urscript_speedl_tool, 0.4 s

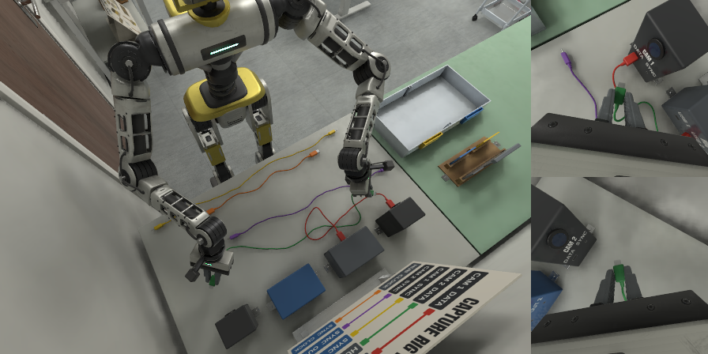R -180 844 43, -12 87 -49, -97 -1 23, 18. L 322 842 318, 49 86 -12, -25 0 -97, 18. Base. Camera 926, -2 91 40, 100 3 0

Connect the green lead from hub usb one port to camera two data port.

speedl(in_tool([-0.008, -0.051, 0.005, 0.34, -0.01, -0.57]), a=5) # right
rq_move(255) # right
speedl(in_tool([-0.071, 0.079, -0.039, -0.33, 0.00, 0.58]), a=5) # left
rq_move(255) # left
set_base([0.000, 0.000, 0.000])
